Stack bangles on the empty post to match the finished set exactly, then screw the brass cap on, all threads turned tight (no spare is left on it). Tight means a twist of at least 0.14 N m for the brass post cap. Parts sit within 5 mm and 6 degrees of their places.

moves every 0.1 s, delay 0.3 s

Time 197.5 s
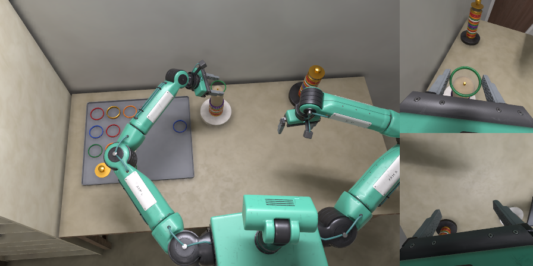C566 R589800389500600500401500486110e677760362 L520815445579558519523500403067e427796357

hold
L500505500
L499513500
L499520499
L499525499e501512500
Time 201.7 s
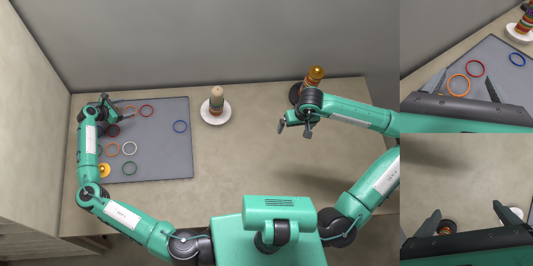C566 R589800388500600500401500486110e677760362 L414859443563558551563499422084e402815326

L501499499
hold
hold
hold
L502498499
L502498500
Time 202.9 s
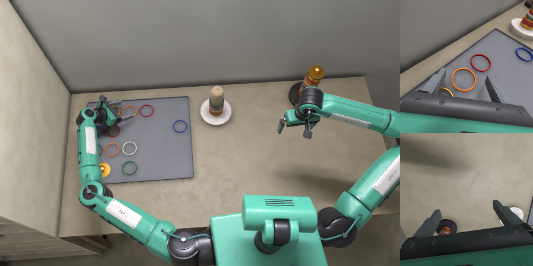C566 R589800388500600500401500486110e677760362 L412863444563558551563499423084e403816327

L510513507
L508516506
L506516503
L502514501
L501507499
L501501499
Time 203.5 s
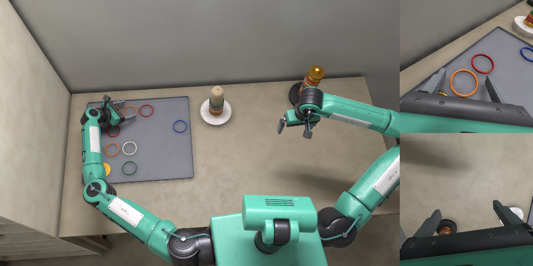C566 R589800389500600500401500486110e677760362 L416869447563558551563499423084e407820331

Le501496502
L500499499500500501472
L500498499
hold
hold
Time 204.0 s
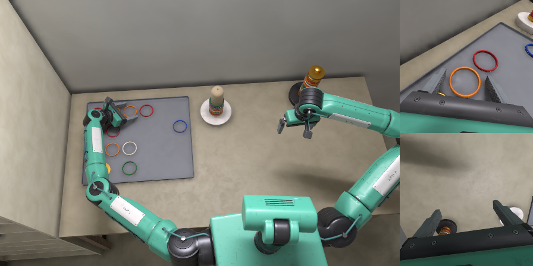C566 R589800388500600500401500486110e677760362 L416872447563558551563499423084e407820332

hold
hold
L501492499
L502483499
L506472499
L512463499
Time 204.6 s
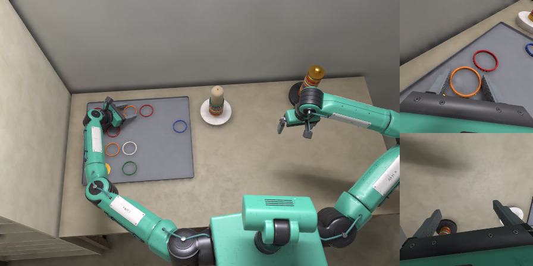C566 R589800389500600500401500486110e677760362 L416870447563558551563500423067e407819331

L520457499501502500500
L528455499501504499500
L534457498500505499500
L539459499500506500500e500482506
L542463499500506500500
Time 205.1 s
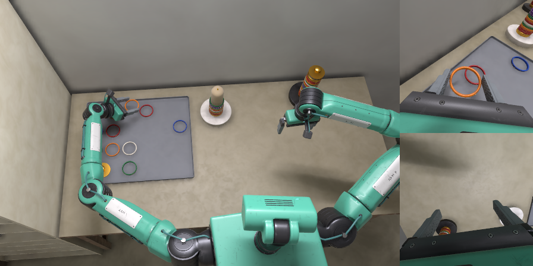C566 R589800388500600500401500486110e677760362 L424853447564558550562500421067e402812328

L543465498500507500500
L545467498500508500500
L546469498500508500500
L548471498500508499500e509489516
L548473498500508499500
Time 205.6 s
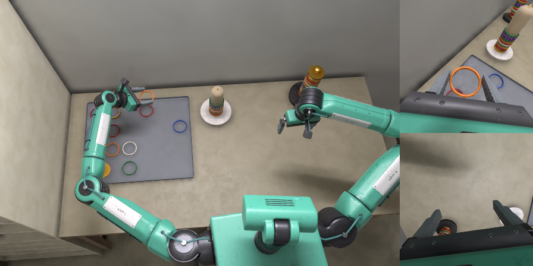C566 R589800388500600500401500486110e677760362 L446834447569558542552500414067e403804331

L549475499500507500500
L551477498500507500500
L551479498500508500500
L552481498500508500500e518490522
L553484499500507500500
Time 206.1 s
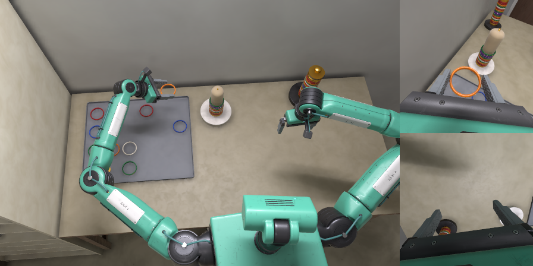C566 R589800388500600500401500486110e677760362 L472820446575558532540500408067e408799339

L552487498501506500500
L553492498501506500500
L552495498500505500500
L549500498500504500500e523498521
L542503498e518498515
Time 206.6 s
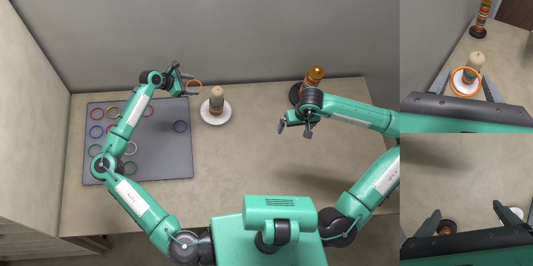C566 R589800388500600500401500486110e677760362 L500813445578558522527500404067e418796350

L530504499
L518504499
L509503498
hold
hold
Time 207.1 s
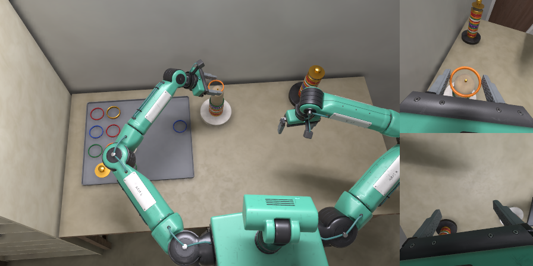C566 R589800388500600500401500486110e677760362 L519815445579558519524500403067e426795357

hold
hold
hold
L498499499
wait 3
L500505499
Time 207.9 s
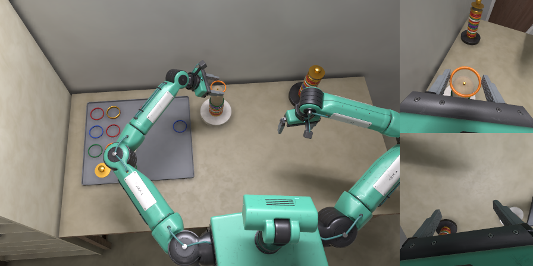C566 R589800389500600500401500486110e677760362 L520815445579558520524500403067e426796357

L499511499
L499518499
L499523499
L500530499
L500533499e502516500
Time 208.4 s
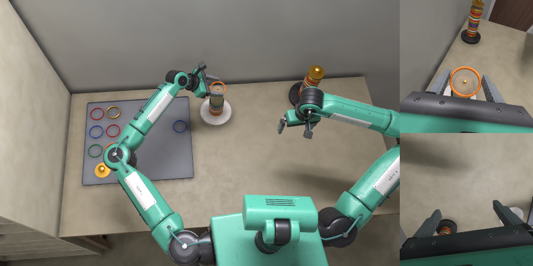C566 R589800388500600500401500486110e677760362 L519818445579558520524500403067e426798357

L500534499e503515501
L500531499
L500523498
L500515498500500500517
L499506499
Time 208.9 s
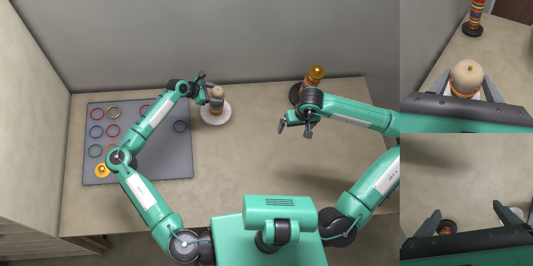C566 R589800389500600500401500486110e677760362 L520835445579558519524500403067e427806356

L500502499
hold
hold
hold
L493497497
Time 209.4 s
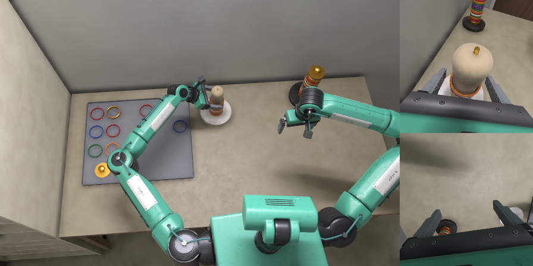C566 R589800388500600500401500486110e677760362 L520841445579558519524500403084e427809356

L484495495
L471493493
L461492491
L451490490e478495481
L447490491500499500500
L445491494500497500500
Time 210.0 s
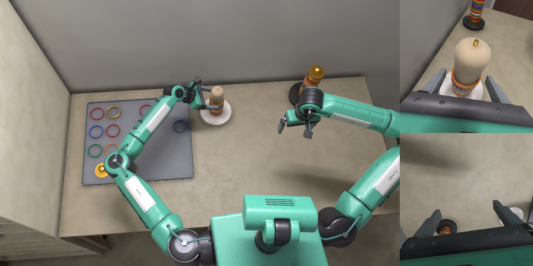C566 R589800389500600500401500486110e677760362 L511840443579558520524500403084e420809351

L445494496500496500500
L445497499500494500500
L444501501500493500500e487499484
L444505503500492500500e489500485
L446509504500491500500e491502486
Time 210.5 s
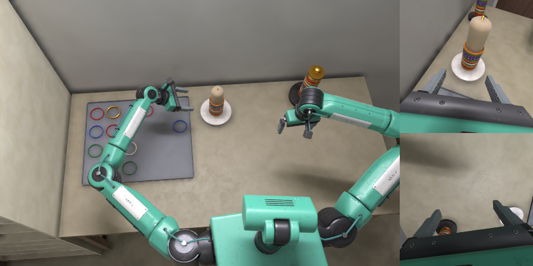C566 R589800388500600500401500486110e677760362 L482836440578558523529500404084e409807339

L446515504500490500500e493506489
L448520505500490500500e495507490
L452527505500490500500e497508493
L456533504500491500500e500513497
L465535503500493500500e503515499
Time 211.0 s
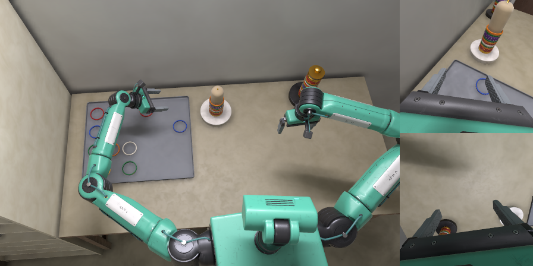C566 R589800388500600500401500486110e677760362 L452841443573558536544500410084e403809330

L475534502500495501500
L484528501
L492519499
L497509499
hold
